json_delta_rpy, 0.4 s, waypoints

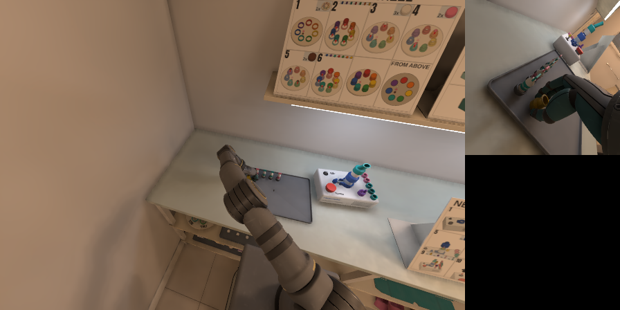R 487 243 19, 0 0 -100, 17 -99 0, 19, tips 13 23 104, 21 54 105, 5 55 105. Base. Head 17 49. Camera 15 183 734, 63 19 -75, 29 -96 0

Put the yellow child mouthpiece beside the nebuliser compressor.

{"arm": {"position": {"x": 4.7, "y": -7.2, "z": 46.7}, "rotation": {"roll": 0.0, "pitch": -0.5, "yaw": 5.5}, "grip": 0.05, "thumb": {"thumb_x": 0.9, "thumb_y": 14.6, "thumb_z": -3.7}, "index": {"index_x": -1.3, "index_y": -8.0, "index_z": -1.9}, "middle": {"middle_x": -0.1, "middle_y": -7.0, "middle_z": -1.9}}, "base": {"forward": 0.0, "left": 0.2, "turn_left": 0.0}}
